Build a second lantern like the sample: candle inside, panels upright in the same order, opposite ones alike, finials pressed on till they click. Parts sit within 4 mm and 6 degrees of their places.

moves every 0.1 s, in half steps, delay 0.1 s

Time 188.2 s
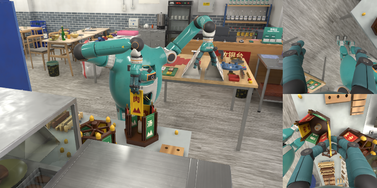C523 R493607515500600494467495406000t500493645i512507646m488507646e423563539 L601594597499600499408499461126t500575645i512426647m488426647e606537671

R500510500
R499508498
R500510500e498496501
R500510500
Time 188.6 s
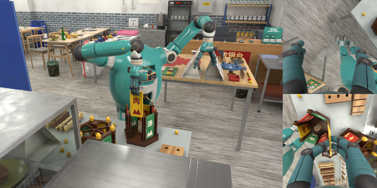C523 R493609515499600494467494406000t500493645i512507646m488507646e422563539 L601594597500600499408499461126t500575645i512426647m488426647e606537671

R500508500
R500506500
hold
hold
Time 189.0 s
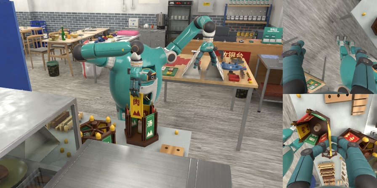C523 R493611515499600494467495406000t500493645i512507646m488507646e422563539 L601594597499600499408499461126t500575645i512426647m488426647e606537671

hold
R501514502
R501532502498500501500
R500544500
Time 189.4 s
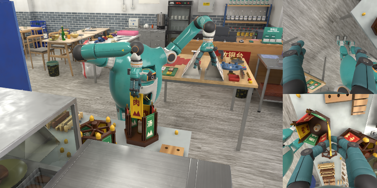C523 R493613515499600494467494406000t500493645i512507646m488507646e422565538 L601594597499600499408499461126t500575645i512426647m488426647e606537671

R500548500
R501552502
R499554503
R498552501
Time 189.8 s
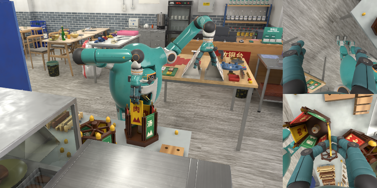C523 R493624515499600494467494406000t500493645i512507646m488507646e421569537 L601594597500600499408499461126t500575645i512426647m488426647e606537671

R500552500
R500552500
R500552500
R498548501e501514497
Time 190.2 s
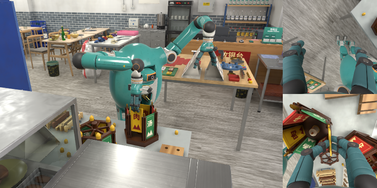C523 R493635515499600494467494406000t500493645i512507646m488507646e421575536 L601594597499600499408499461126t500575645i512426647m488426647e606537671

R500540500
R500528500
R500518500
R500512500
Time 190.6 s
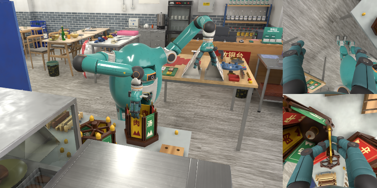C523 R493643515499600494467494406000t500493645i512507646m488507646e421577535 L601594597499600499408499461126t500575645i512426647m488426647e606537671

R500510500
hold
hold
hold
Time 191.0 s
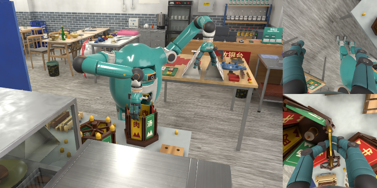C523 R493644515499600494467494406000t500493645i512507646m488508646e421577535 L601594597499600499408499461126t500575645i512426647m488426647e606537671

Rt500516492i500486493m500486493
Rt500499500i500499500m500499500
Rt500499500i500501500m500501500
Rt500498500i500503500m500503500
Rt500497500i500504500m500504500
Rt500492500i500508500m500508500
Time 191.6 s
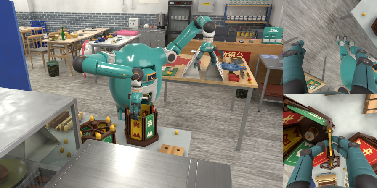C523 R493644515499600494467494406004t500490645i512511647m488511647e421577535 L601594597499600499408499461126t500575645i512426647m488426647e606537671

Rt500483500i500515500m500515500
Rt500482500i500517500m500517500
Rt500487500
Ri500507500m500507500
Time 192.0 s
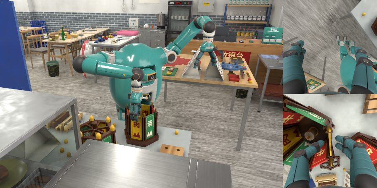C523 R493644515499600494467494406037t500472646i512526647m488526647e421577535 L601594597499600499408499461126t500575645i512426647m488426647e606537671

hold
hold
R500490500
R500474500
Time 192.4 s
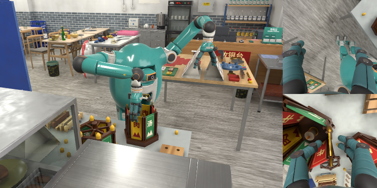C523 R493644515499600494467494406042t500470646i512529647m488529647e421577535 L601594597499600500408499461126t500575645i512426647m488426647e606537671

R497460499
R494450502
R472452509
R440462519
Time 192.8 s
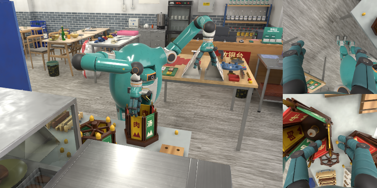C523 R491634516499600493467493406042t500470646i512529647m488529647e418573537 L602594597499600499408499461126t500575645i512426647m488426647e606537671

R416484526503502501500
R406506529
R408528531504500499500
R412542531504500499500
